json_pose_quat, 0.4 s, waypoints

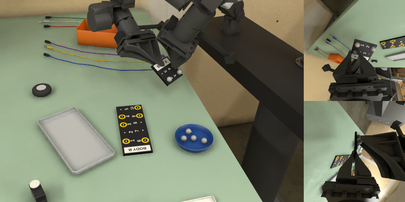R 446 -71 98, -15 84 -52, -27 47 84, 5. L 404 -52 102, 28 -48 -83, 66 72 -20, 21. Camera 777 644 563, -32 -73 -60, -93 38 3
{"right": {"position": [0.446, -0.071, 0.098], "rotation": [0.001, 0.156, -0.857, -0.491], "gripper": 0.005}, "left": {"position": [0.404, -0.052, 0.102], "rotation": [0.221, 0.321, 0.902, -0.187], "gripper": 0.021}}

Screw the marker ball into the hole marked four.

{"right": {"rotation": [0.000, 0.157, -0.857, -0.491], "gripper": 0.000}, "left": {"position": [0.408, -0.056, 0.098], "rotation": [0.126, -0.080, 0.954, -0.262]}}
